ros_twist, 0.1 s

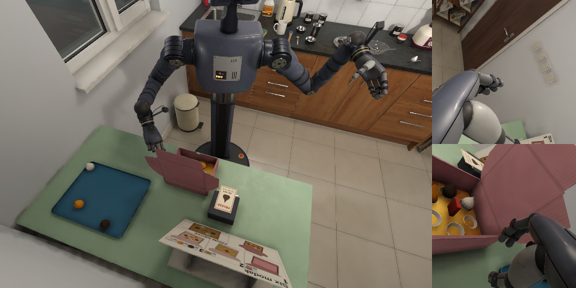R 371 -317 125, 31 3 -95, 81 52 28, 48, tips 14 15 125, 24 78 125, 6 78 125, -10 40 65, -22 40 59. L 308 511 503, 85 -50 -17, -45 -86 25, 96, tips 15 12 123, 21 -106 124, 4 -106 125, -13 -107 122, -28 -104 102. Base. Camera 934 -46 970, -59 1 -81, -2 100 2

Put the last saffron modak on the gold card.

right_twist: {linear: {x: 0.128, y: -0.192, z: -0.005}, angular: {x: 0.42, y: -0.02, z: -0.98}}
right_gripper: {position: 0.048}
right_thumb: {thumb_x: 0.000, thumb_y: 0.000, thumb_z: 0.000}
right_index: {index_x: 0.000, index_y: 0.000, index_z: 0.000}
right_middle: {middle_x: 0.000, middle_y: 0.000, middle_z: 0.000}
right_ring: {ring_x: 0.000, ring_y: 0.000, ring_z: 0.000}
right_little: {little_x: 0.000, little_y: 0.000, little_z: 0.000}
left_twist: {linear: {x: 0.000, y: 0.000, z: 0.000}, angular: {x: 0.00, y: 0.00, z: 0.00}}
left_gripper: {position: 0.096}
left_thumb: {thumb_x: 0.000, thumb_y: 0.000, thumb_z: 0.000}
left_index: {index_x: 0.000, index_y: 0.000, index_z: 0.000}
left_middle: {middle_x: 0.000, middle_y: 0.000, middle_z: 0.000}
left_ring: {ring_x: 0.000, ring_y: 0.000, ring_z: 0.000}
left_little: {little_x: 0.000, little_y: 0.000, little_z: 0.000}
cmd_vel: {linear: {x: 0.000, y: 0.000}, angular: {z: 0.00}}
